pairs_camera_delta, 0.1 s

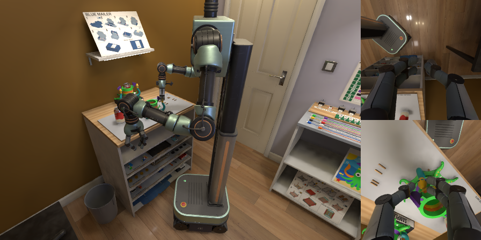R -141 -178 1439, -3 87 49, 2 49 -87, 22, tips 0 -20 146, 12 19 147, -12 19 147. L -206 127 876, 3 83 56, -79 36 -50, 13, tips 0 16 145, 12 -15 147, -12 -15 147. Base. Camera 1625, 1 -84 -54

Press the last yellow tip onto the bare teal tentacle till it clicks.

R: position x=-1 y=-24 z=+3 rotation rx=+0.3 ry=+0.7 rz=+0.6 grip=-1 thumb thumb_x=+0 thumb_y=+0 thumb_z=+0 index index_x=+0 index_y=+0 index_z=+0 middle middle_x=+0 middle_y=+0 middle_z=+0 | L: position x=+0 y=+0 z=+0 rotation rx=-0.1 ry=+0.0 rz=+0.0 grip=-1 thumb thumb_x=+0 thumb_y=+0 thumb_z=+0 index index_x=+0 index_y=+0 index_z=+0 middle middle_x=+0 middle_y=+1 middle_z=+0 | base forward=+0 left=+0 turn_left=+0.0
